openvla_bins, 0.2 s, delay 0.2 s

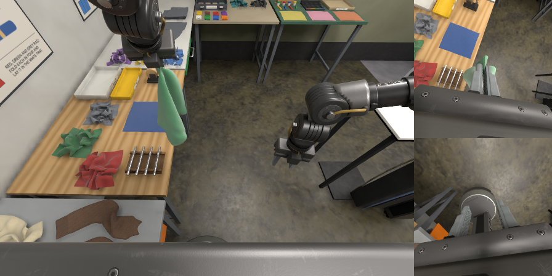R 280 94 644, 0 59 81, 97 19 -13, 50. L -137 -215 497, -7 -3 100, 99 -9 7, 5. Base. Head 0 54. Camera 1617, 0 -58 -81

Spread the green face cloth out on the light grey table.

127 128 128 128 128 128 115 128 128 128 128 127 127 0 128 128 147 128 128
